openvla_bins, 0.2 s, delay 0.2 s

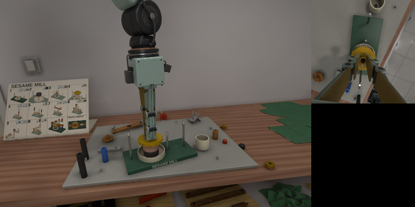R -20 92 565, 6 95 30, 32 27 -91, 22. Base. Camera 372, -6 -95 -30

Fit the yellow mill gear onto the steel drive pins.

128 128 128 128 128 128 50 128 128 128
